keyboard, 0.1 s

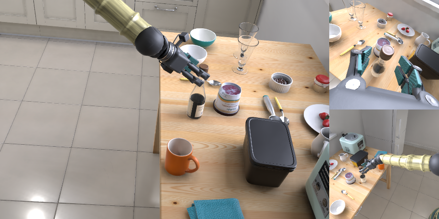R 182 704 1031, 73 61 29, 37 0 -93, 73. Camera 906, 7 65 76, 99 -10 0

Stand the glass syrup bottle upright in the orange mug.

> d8 f7 w4
